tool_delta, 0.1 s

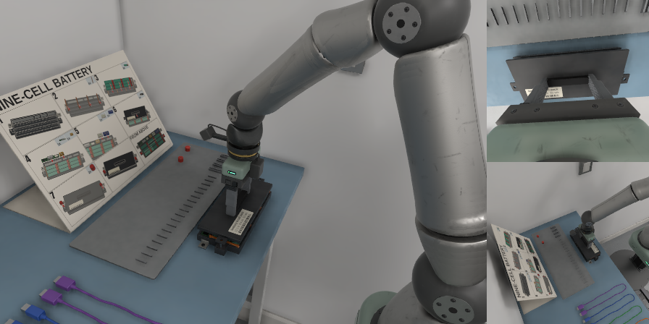R 29 526 661, 0 100 0, 36 0 93, 79. Camera 1379, 4 54 84, 100 -8 0

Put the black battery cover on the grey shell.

R500500501500500500489
